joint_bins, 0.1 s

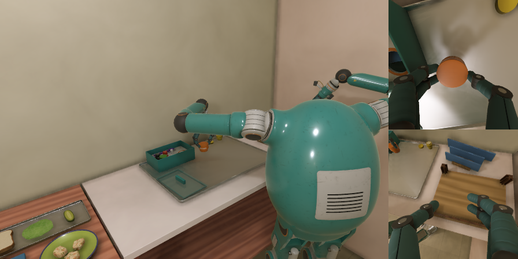R joints 68 82 -41 117 -82 62 -86, 476 -192 255, 41 49 -77, 76 -65 0, 53, tips 0 -36 145, 12 34 147, -12 35 147. L joints 55 77 -45 90 -94 90 -47, 464 423 78, 0 0 -100, 32 -95 0, 49, tips 0 32 145, 12 -34 147, -12 -33 147. Torso joints 486. Base. Camera -920 487 689, 94 -1 -35, -3 -100 -6

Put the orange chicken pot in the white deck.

128 128 128 128 128 128 128 108 128 128 128 128 128 128 128 128 128 130 129 129 129 130 131 128 68 128 129 129 128 126 129 128 127 129 128 128 128 128
